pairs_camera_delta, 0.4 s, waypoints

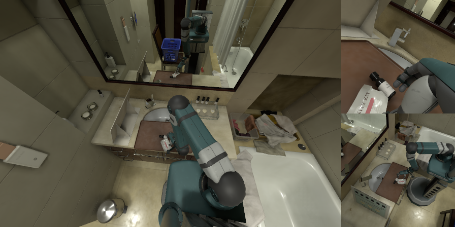R -15 221 954, -30 42 86, -19 -91 38, 52, tips 15 8 124, 21 74 125, 4 75 125. Base. Head 8 55. Camera 1755, 0 -57 -82

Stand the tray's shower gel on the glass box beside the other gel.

position x=+0 y=+24 z=-7 rotation rx=-6.5 ry=-5.1 rz=+18.6 grip=-10 thumb thumb_x=+0 thumb_y=+10 thumb_z=+0 index index_x=+0 index_y=-6 index_z=-1 middle middle_x=+0 middle_y=-5 middle_z=-1 | base forward=+0 left=+0 turn_left=+0.0 | head pan=+0.0 tilt=-0.1
